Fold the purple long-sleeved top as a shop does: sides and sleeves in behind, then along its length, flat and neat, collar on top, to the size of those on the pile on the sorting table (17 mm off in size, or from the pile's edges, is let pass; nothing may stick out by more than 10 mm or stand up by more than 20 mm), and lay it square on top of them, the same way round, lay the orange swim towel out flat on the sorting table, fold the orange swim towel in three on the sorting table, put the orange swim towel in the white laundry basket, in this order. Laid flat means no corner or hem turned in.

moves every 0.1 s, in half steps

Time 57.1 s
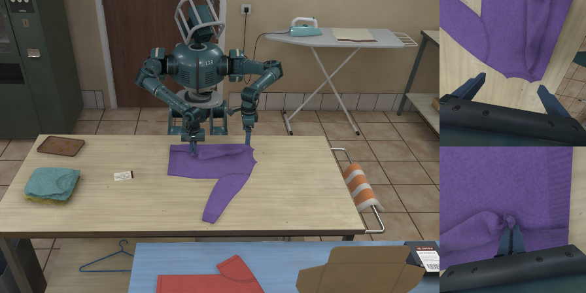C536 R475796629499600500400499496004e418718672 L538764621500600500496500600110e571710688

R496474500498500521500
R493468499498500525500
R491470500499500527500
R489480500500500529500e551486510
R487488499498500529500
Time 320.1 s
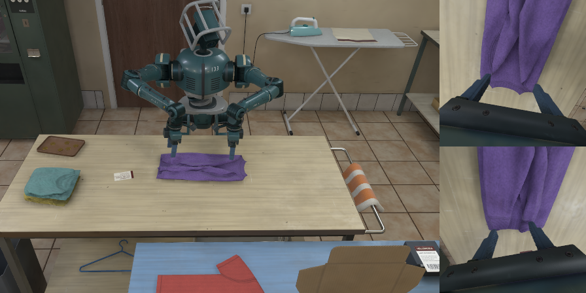C536 R451780609486599497530501405066e403715659 L521776607496600500497500600090e571722665

R503530492494524516500 L488546499499502494500
R500532491496524515500 L488546499500500496500
R502536490497526512500 L488548499501500497500
R500540491497524512500e536514488 L490548498501500497500e486516493
R501538493498518510500 L491542500
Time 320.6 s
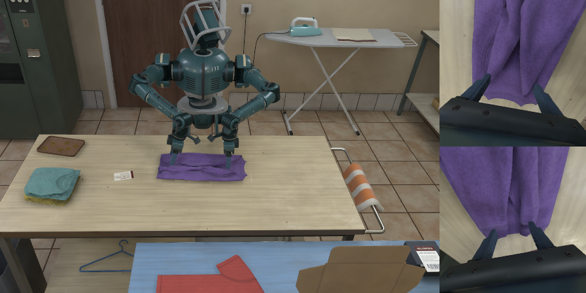C536 R451790606471596498507500400066e412718656 L517790606500600500498500600090e567727662

R500532496499512507500 L494532501
R499528498 L498528501
R499526498 L500526500
R500522500500502500500 L500522500
R502518499 L500518500
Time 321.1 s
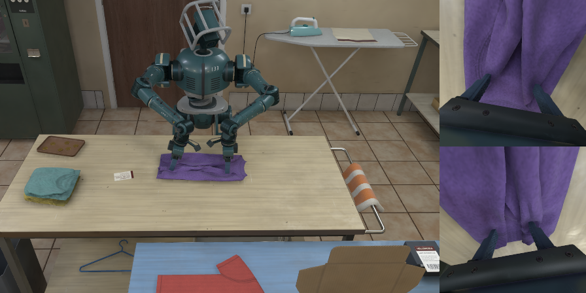C536 R451796606469595500502500400066e415722655 L517797607500600500498500600090e566731662

L500512500
R500504500
hold
hold
hold
hold
L500504500
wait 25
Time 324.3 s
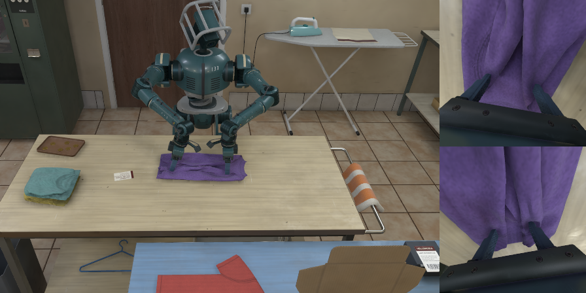C536 R451797606469595499502500400066e415723655 L517798606500600500498500600090e566731662

R501502493500492500500 L499502513500492500500
R501502488500482500500 L500504529500484500500
R503502488500478500500 L500504535500480500500
R503502488500480500500 L499504536500478500500
R505502487500480500500 L499504536502478499500e520488511
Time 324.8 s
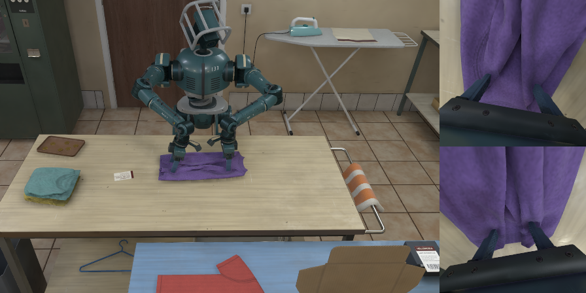C536 R452797603470595495517500401066e415724655 L516798614500600499483501599090e571731664

R508500488500480500500 L499504536502478499500
R508500488500478500500e506496499 L499504536502478499500
R508502488500478500500e506494499 L497504537500480500500
R509502487500480500500 L495504537500480500500
R510502489500480500500 L494504536502478499500
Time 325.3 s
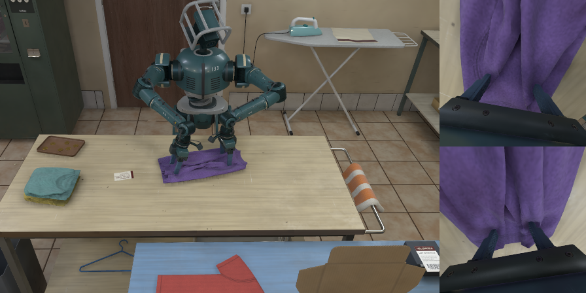C536 R453797600471595490534500406066e417723654 L516798622500600499467501594090e575728666

R511502491500480500500 L493504534502478499500
R513500490500480500500 L494504536502478499500
R515500489500480500500 L494504536500480500500
R515502489500478500500 L493504534500480500500
R514502492500478500500 L491504533502478499500
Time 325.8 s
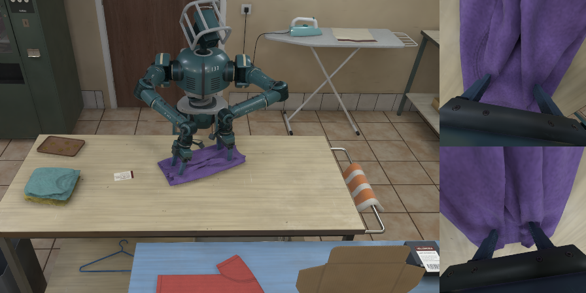C536 R457797597474595484553500415066e418724654 L513798631500600499448501585090e577727667

R515500493500480500500 L491504533502478499500
R516502493500480500500 L491504533502480499500
R518502492500480500500 L489504534501480502500
R516500493500480500500 L488504532501478502500
R519500494500480500500 L488504532500478500500
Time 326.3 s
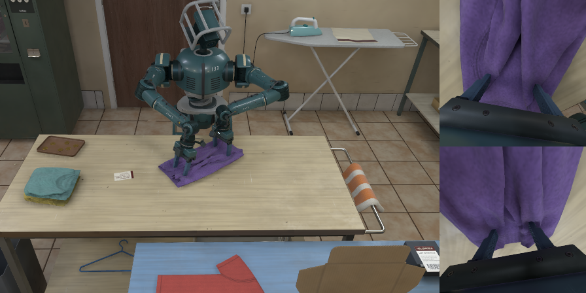C536 R461797595477595479567500426066e419724654 L510798639500600499433500574090e578727668

R520502495500478500500 L487504530502478499500e495494498
R520502495500478500500 L485504531502480499500e492492497
R521502497500480500500e509496500 L485504531502480499500
R521500497500480500500 L485504531500478500500
R523500496500480500500 L485504529500478500500
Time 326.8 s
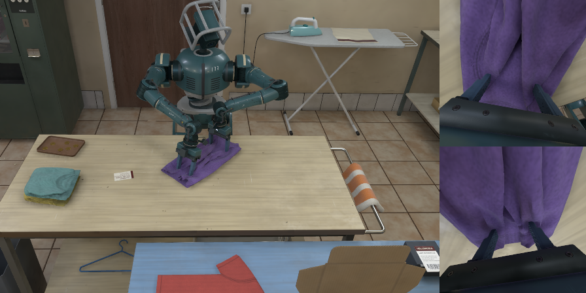C536 R466797595481595476579500439066e421724654 L507798646500600500421500561090e577726667

R523502498500480500500 L484504527500480500500
R524502500500480500500 L484504527502480499500
R522500501500478500500 L484504527502478499500
R522500501500478500500 L481504526500478500500
R525502502500480500500 L480504524500480500500
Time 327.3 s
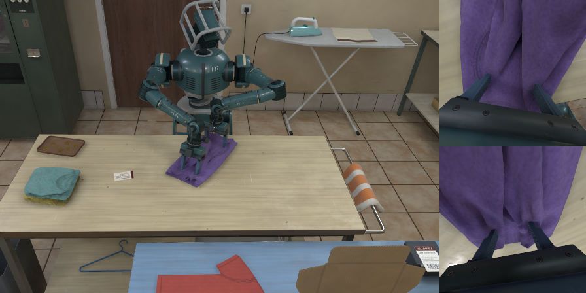C536 R472797594486595472589500455066e423725654 L503798652500600499411500545090e574725666

R526502504500480500500 L480504524500480500500
R526500504500480500500 L482504523503478501500
R526500504500480500500 L482504523503478501500
R527502506500480500500 L482504523500480500500
R525502506500480500500 L479504522500480500500
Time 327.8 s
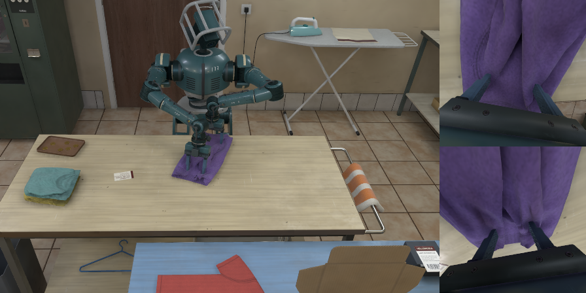C536 R480797596491595470597500474066e425726654 L498798659500600499403500526090e571725664

R526500508500478500500e509494500 L479504521500480500500
R527500507500478500500 L480504520502480499500e479496492
R526500510500480500500 L480504520502478499500e479494492
R527502512502480499500 L480504520500478500500
R527502512502480499500 L480504518500480500500
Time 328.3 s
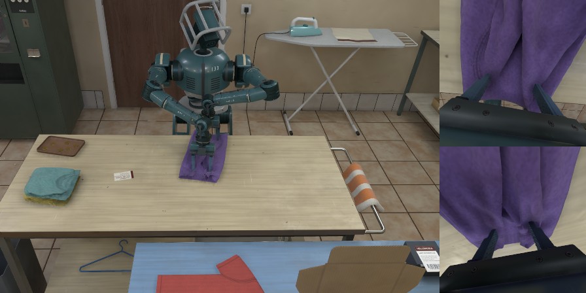C536 R486797598497595469600500491066e427725654 L493798663500600500400500509090e565724662

R527502512500480500500 L479504516500480500500
R525500513500480500500 L481504515503480501500
R517500508500488500500 L487504510503486501500
hold
hold
L499504503500500500500
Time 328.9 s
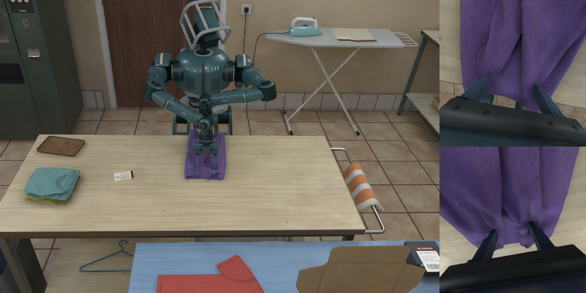C536 R491797600501595469600500504066e428725654 L489798666500600500400500496090e562724661

hold
L500504500
hold
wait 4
R500500500500498500500
R504500500500496500500 L496504502500496500500
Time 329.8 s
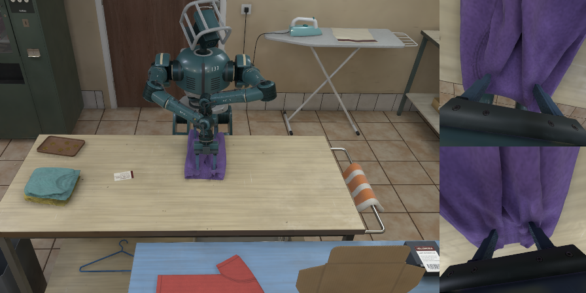C536 R491797600501595469600500504066e428725654 L489798666500600500400500496090e562724661

R509500500500494500500 L493504503500494500500
R511502504500492500500 L491504504500492500500
R511502504500492500500 L492504501500492500500
hold
R503502501500498500500 L498504501
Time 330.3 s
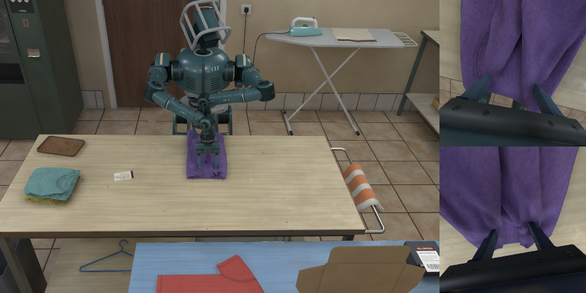C536 R493797601503595469600500510066e429726653 L488798666500600499400500491090e560724661

hold
hold
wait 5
R499486498 L498488501
R499468498 L498470501
R500448500500504500500 L500452500500502500500
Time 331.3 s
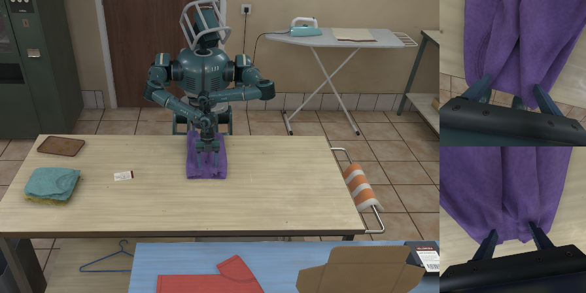C536 R493793601503595469600500510066e428724654 L487794666500600500400500491090e560723661

R499440503502510499500 L502442499500508500500
R497446503505520498500e505468506 L502446499498520501500
R494456507509528496500 L504458498496530502500e513474509
R490462511509532496500 L511466500495534502500
R487464515509534496500 L513466499495534502500
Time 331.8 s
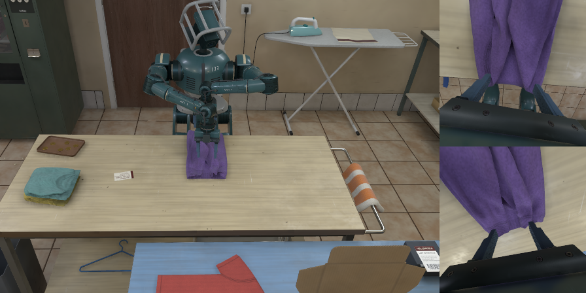C536 R492781602500597474600498491066e429717655 L489782666498600497400499510090e563716663

R482466519509534496500 L515470500495534502500
R479470522509534496500 L519472498495534502500
R475472527511534495500 L524474500496534502500
R474472529511534495500 L527474501496534502500
R468474532509534496500 L531478501495534502500
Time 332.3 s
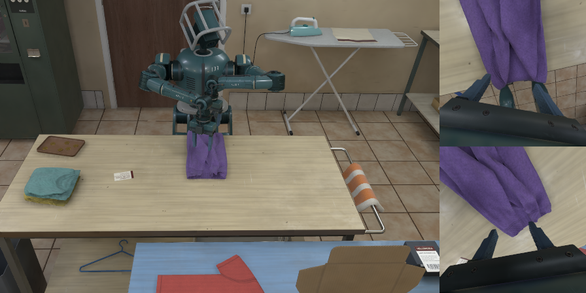C536 R486772609497599484590495457066e424713656 L495774666494600493410497543090e572715667

R466478537509534496500e465476509 L533480500495534502500
R463480539509534496500 L538482501496534502500
R460482542509534496500 L540484502496534502500
R457486546511534495500 L544488500495534502500
R454488549512534497500 L547490501495534502500
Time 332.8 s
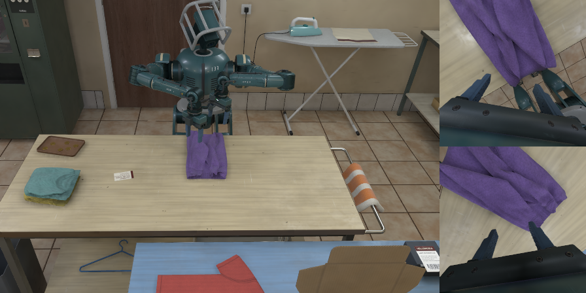C536 R475768621498600493572496431066e412708659 L505770666489599491428498569090e585717674

R451490551512534497500 L549492502495534502500
R452492550509532496500e442488522 L549494502496534500500e553510544
R458496543507526497500e451488522 L542496501496528500500
R469500534505520498500 L531498501498520501500
R484500518 L518500501
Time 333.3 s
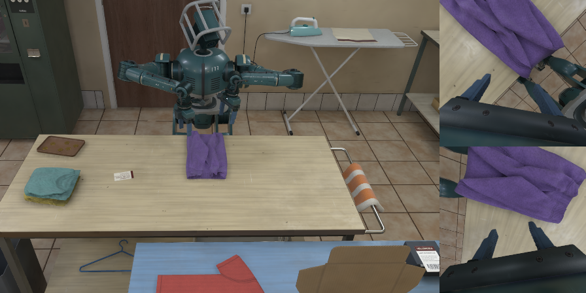C536 R465766632500600499554499416066e398706664 L516769666485598491447500585090e597720684

R494500507503504501500
hold
hold
B499500500
B493500500
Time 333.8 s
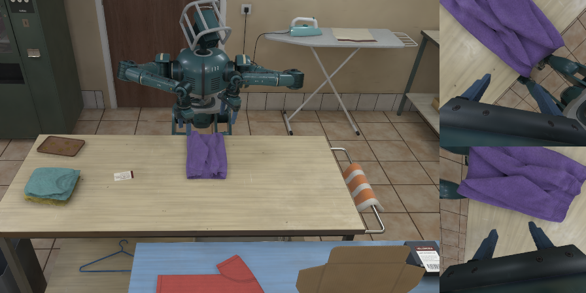C536 R465766632500600500553500415066e398706665 L516769666485599491446500584090e598720685

B481500500
B467501500
B454502500
R501498502 B445502499
B439502499
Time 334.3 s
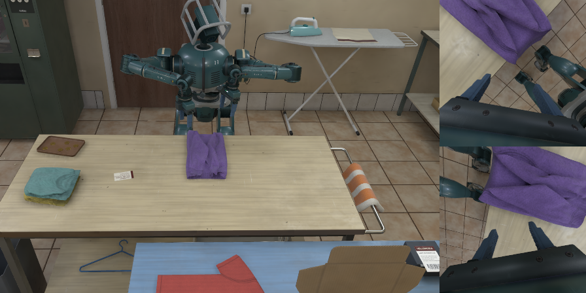C536 R465766650500600500553500415066e398706683 L516769685485599491447499584090e598720703

B436502500
B436502500
B440502500
B447502500
B456502500
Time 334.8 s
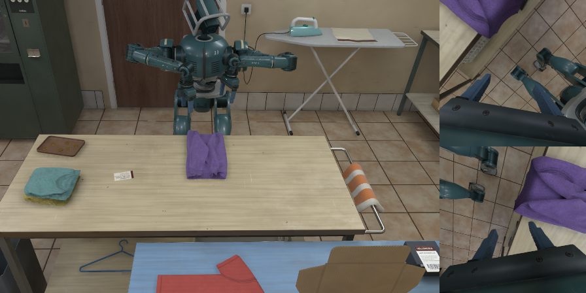C536 R464766683500600500553500415066e398706715 L516769717485598491447500585090e597720735

B469501499
B483501499
hold
hold
hold
